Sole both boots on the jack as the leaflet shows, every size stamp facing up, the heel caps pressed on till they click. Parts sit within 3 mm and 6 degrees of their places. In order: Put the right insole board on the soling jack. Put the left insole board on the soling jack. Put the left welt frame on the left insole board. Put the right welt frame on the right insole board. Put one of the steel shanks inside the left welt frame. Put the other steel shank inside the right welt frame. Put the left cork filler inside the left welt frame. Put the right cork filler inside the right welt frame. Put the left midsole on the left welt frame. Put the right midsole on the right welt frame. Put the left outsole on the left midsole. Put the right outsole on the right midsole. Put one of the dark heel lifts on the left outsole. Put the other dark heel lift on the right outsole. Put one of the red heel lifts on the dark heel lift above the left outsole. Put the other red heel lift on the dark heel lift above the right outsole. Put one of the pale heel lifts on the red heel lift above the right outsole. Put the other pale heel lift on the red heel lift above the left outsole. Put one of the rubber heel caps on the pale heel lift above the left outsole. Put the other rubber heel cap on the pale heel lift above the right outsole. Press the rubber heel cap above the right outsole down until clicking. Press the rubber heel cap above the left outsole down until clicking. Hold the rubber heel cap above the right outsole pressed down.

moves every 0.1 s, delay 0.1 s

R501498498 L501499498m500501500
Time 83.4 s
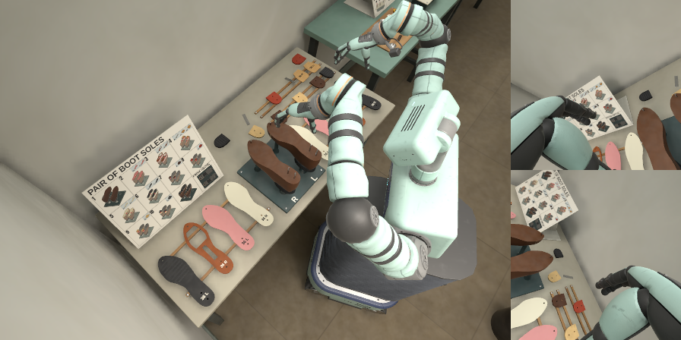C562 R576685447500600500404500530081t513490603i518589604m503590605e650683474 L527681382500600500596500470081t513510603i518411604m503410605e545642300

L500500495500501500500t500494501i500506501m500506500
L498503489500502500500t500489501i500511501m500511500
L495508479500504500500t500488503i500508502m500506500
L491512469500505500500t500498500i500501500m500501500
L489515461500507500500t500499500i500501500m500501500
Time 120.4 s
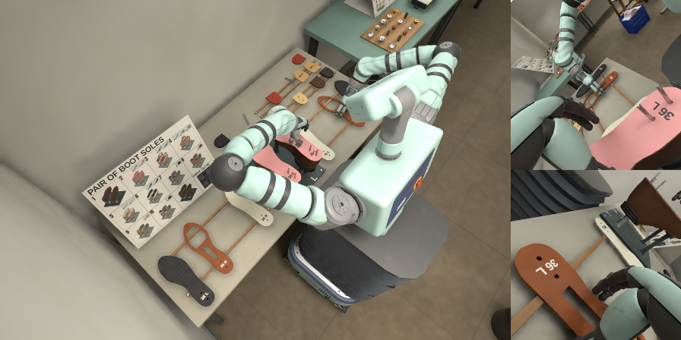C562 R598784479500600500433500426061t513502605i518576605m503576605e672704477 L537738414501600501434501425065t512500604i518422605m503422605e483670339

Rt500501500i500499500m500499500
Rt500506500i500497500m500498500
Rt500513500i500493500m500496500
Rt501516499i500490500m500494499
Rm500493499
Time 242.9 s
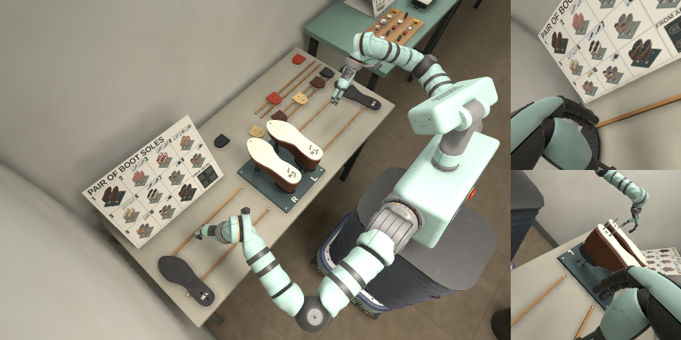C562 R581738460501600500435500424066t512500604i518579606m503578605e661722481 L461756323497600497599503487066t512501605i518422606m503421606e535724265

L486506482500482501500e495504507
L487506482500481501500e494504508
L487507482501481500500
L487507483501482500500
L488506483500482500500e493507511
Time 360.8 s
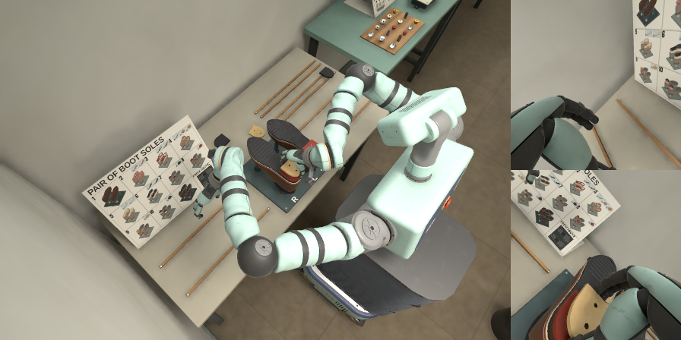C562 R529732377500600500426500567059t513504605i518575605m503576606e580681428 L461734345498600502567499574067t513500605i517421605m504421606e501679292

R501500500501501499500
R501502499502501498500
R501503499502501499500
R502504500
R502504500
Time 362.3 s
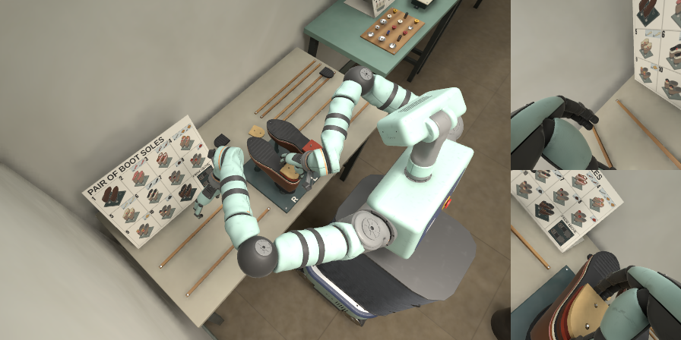C562 R529736377502600503427499568059t512504604i518575605m504576606e579682425 L461734345498600502567499574067t513500605i517421605m504421606e501679292

R502499500
hold
Rt501511500
hold
Rt501506500i500496500m500498499
Rt499500500i500500501m500500501
Rt500499500i500501500m500501500
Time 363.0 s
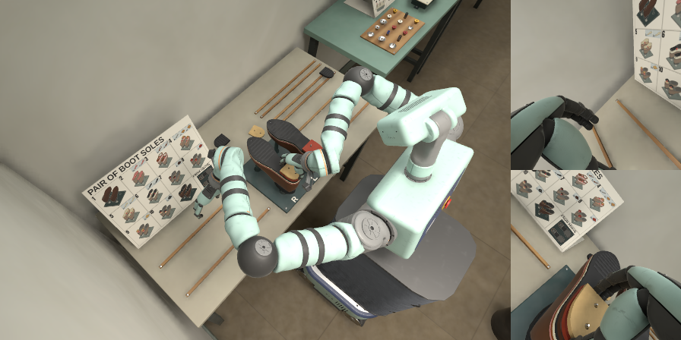C562 R529737377502600504427499568060t513504604i518575605m504576605e579682425 L461734345498600502567499574067t513500605i517421605m504421606e501679292

Rt500498500i500501500m500502500
Rt500498500i500502500m500502500
Rt500497500i500503500m500503500
Rt500495500i500504500m500504500
Rm500502500
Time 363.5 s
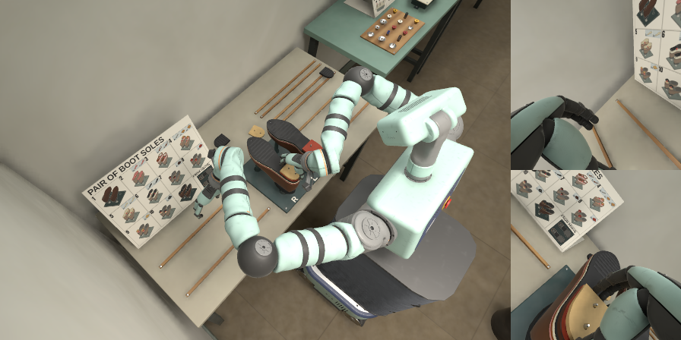C562 R529737377502600504427499568067t513500604i518579605m503580606e579682425 L461734345498600502567499574067t513500605i517421605m504421606e501679292

hold
hold
R502495500t500501501
R502489500
R501485500t500501500
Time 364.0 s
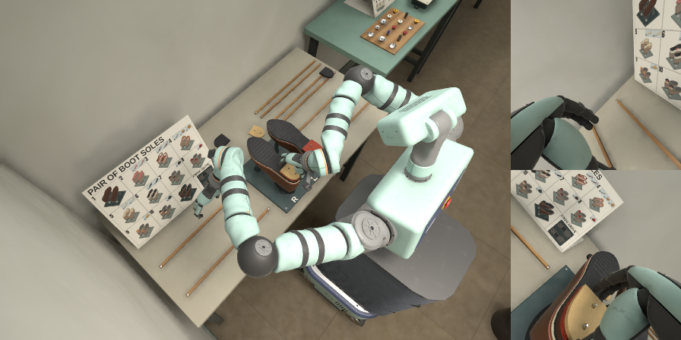C562 R529735377502600504427499568072t512497605i518581605m503581606e579681425 L461734345498600502567499574067t513500605i517421605m504421606e501679292

R501484500500499500500e501497500
R501486502500497500500e501502504
R501489505499494500500
R501490508499491500500
R501490512499487500500
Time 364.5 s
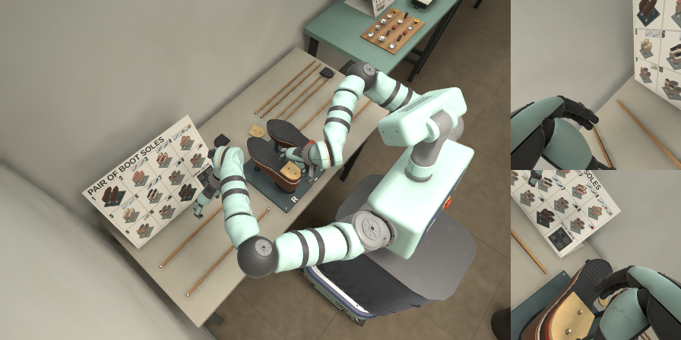C562 R529728379502600503421500561071t513497604i518581605m503581606e581681429 L461734345498600502567499574067t513500605i517421605m504421606e501679292

R501488516499485500500
R501486520498484501500
R501485522498485501500e511526529
R501485523498486501500
R501487519499489500500
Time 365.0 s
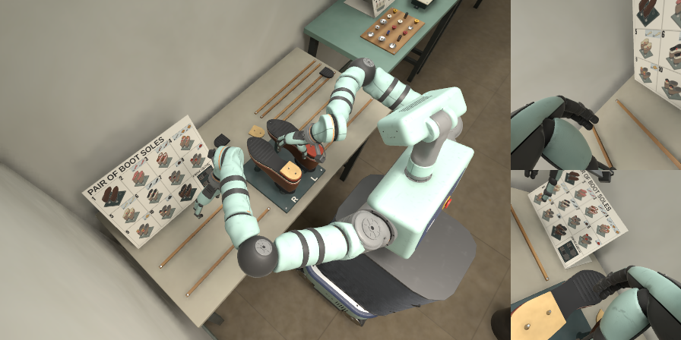C562 R528721389500600500407500536071t513497604i518581605m503581606e587692445 L461734345498600502567499574067t513500605i517421605m504421606e501679291

R501491513500493500500
R501494507500496500500
hold
hold
hold
hold
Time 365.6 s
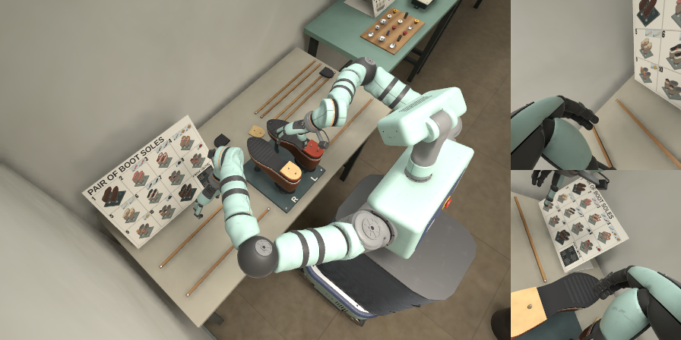C562 R528719393501600500404501529071t513497604i518581605m503581606e589694448 L461734345498600502567499574067t513500605i517421605m504421606e501679291

B501500500
B508504500
B522510500
R497501501500500500500 B535515500
B543518500
B543518500
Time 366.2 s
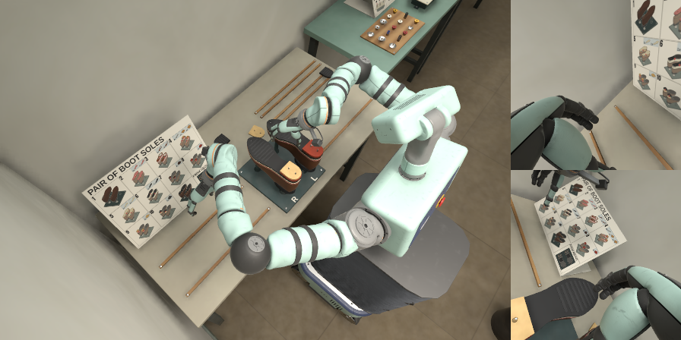C562 R517719397500600500404500529071t513497604i518581605m503581606e575695453 L450733349498600502567500574067t513500605i517421605m504421606e486679297

B536516500
B524511500
B510504500
hold
hold
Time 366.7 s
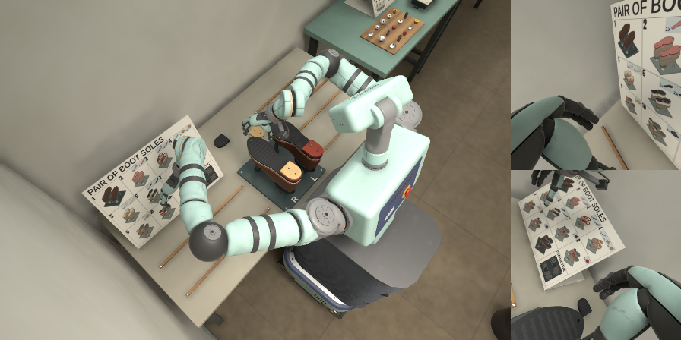C562 R501719402501600500404501529071t513497604i518581605m503581606e563694457 L434735354499600502567499574067t513500605i517421605m504421606e475679299

hold
hold
hold
hold
hold
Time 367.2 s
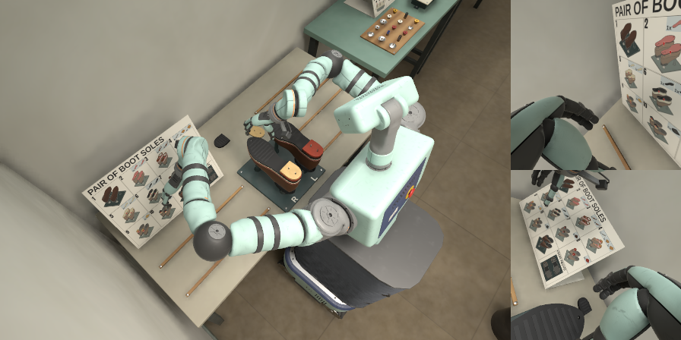C562 R502719402501600500404501529071t513497604i518581605m503581606e563695456 L435734354498600502567499574067t513500605i517421605m504421606e475679300

hold
hold
hold
Rt500499500i499502500m500494499
Rt500496500i497504500m500476492
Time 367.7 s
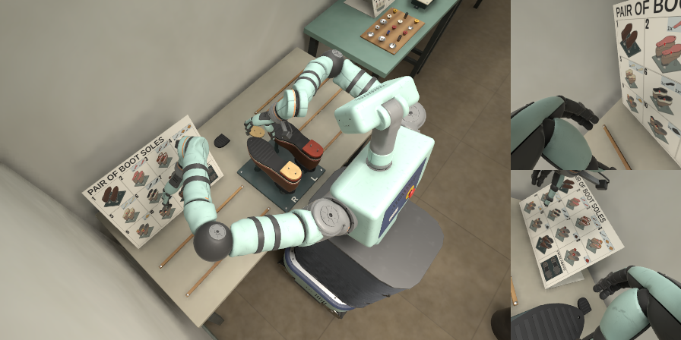C562 R502719402500600500404500529071t513497604i518581605m503581606e563694456 L435734354498600502567499574067t513500605i517421605m504421606e475679300

Rt500494500i496506499m501460473
Rt500494499i496505498m502465461
Rt500496499m502481470
hold
Rm500498494
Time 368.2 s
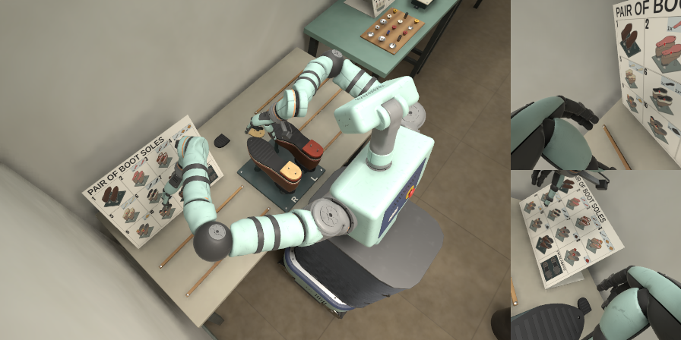C562 R503719402500600500404500529060t512490603i513588604m505537568e563694456 L436734354498600502567499574067t513500605i517421605m504421606e475679300

Rm500499495
hold
hold
hold
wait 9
R501502503500497500500t500508501i499492500
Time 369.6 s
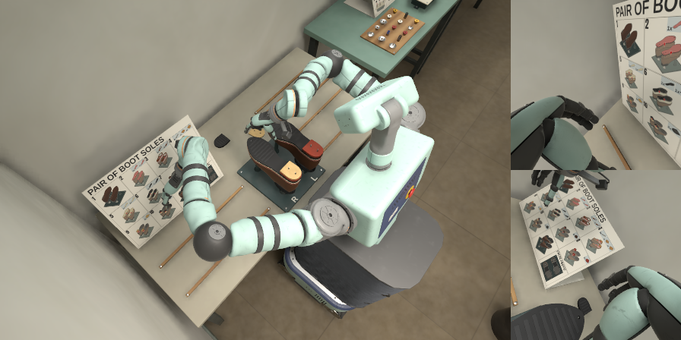C562 R502719402500600500404500529060t512490603i513589603m505536562e563694456 L436734354498600502567499574067t513500605i517421605m504421606e475679300

R501506507500494500500t500509499i499489497
R499512513500490500500t500508498i500490496
R496516519500486500500t500506494i500494494
R492520523500483501500t500504494
R490522525500482501500t500504498i500499500
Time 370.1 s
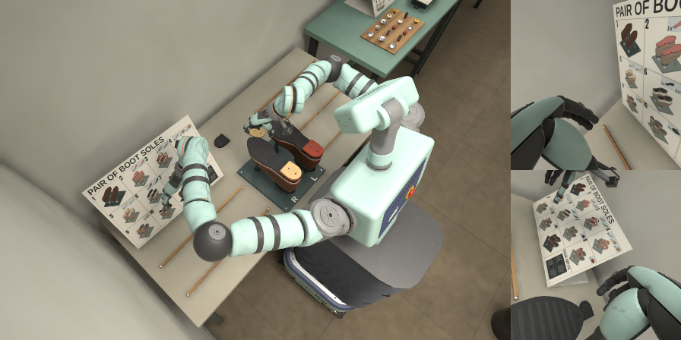C562 R500726409501600500401501510042t513501600i513575599m505536562e567710462 L436734354498600502567499574067t513500605i517421605m504421606e475679300

R489524527500481500500t500505500i500495499m500500499
R488527530500481500500t499501499i500500499m500501500
R490531533500481501500t500500498i500501499e513540500
R492533535500481501500m500500501e513536499
R497533534501481501500e513529499
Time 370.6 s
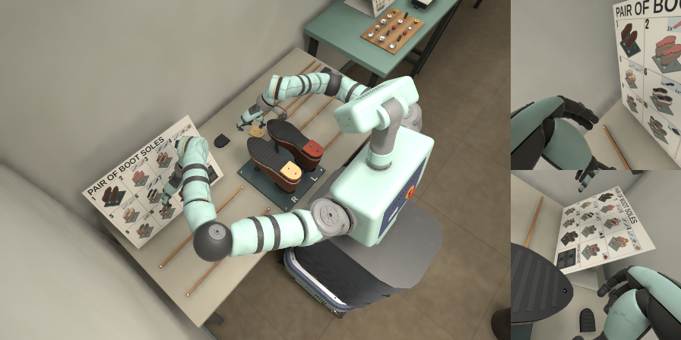C562 R494742425501600499403500475039t512504597i513574597m505537562e574732464 L436734354498600502567499574067t513500605i517421605m504421606e475679300

R502533531501481501500e512524499
R505530527501481500500e510519499
R507528524501481500500e507514498
R509525522500481501500
R510523519500481501500
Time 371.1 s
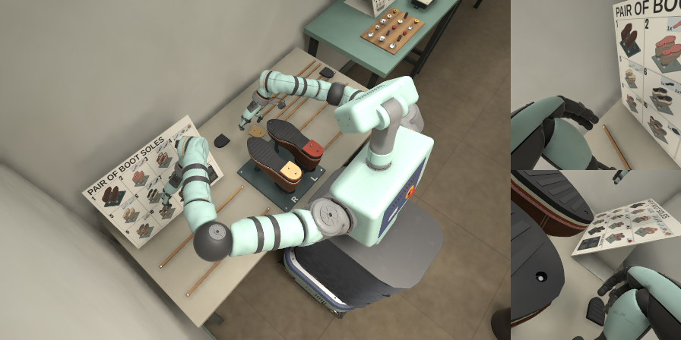C562 R495760441500600499419500442039t513504597i513575598m505536563e580742464 L436734354498600502567499574067t513500605i517421605m504421606e476679300

R510522517501481500500
R509520515501481500500
R509519513500482500500
R508517511500484500500
R507514508501489500500
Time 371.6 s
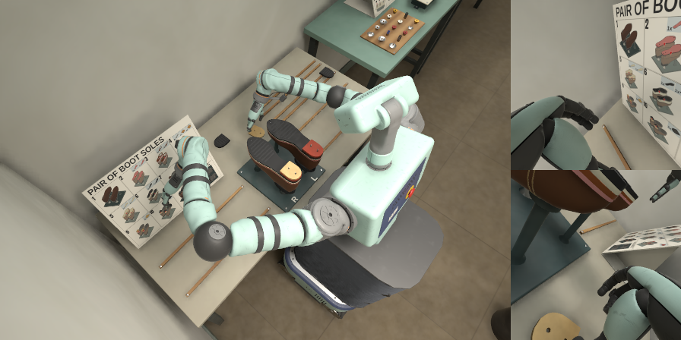C562 R499772450500600499444499417039t513504597i513575598m505536563e580744462 L436734354498600502567499574067t513500605i517421605m504421606e475679300

R505510504501493500500
R503505501
R501500500500499500500
hold
hold
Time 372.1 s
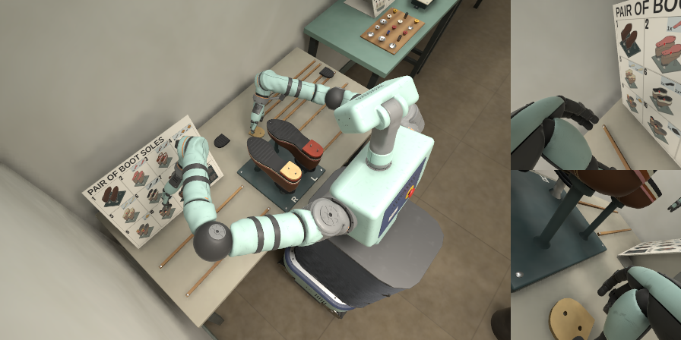C562 R500777452500600499452500412039t513504597i513575598m505536563e579744461 L436734354498600502567499574067t513500605i517421605m504421606e476679300

R501505501
R501513501
R501516500
R502517500501500501500
R502513499
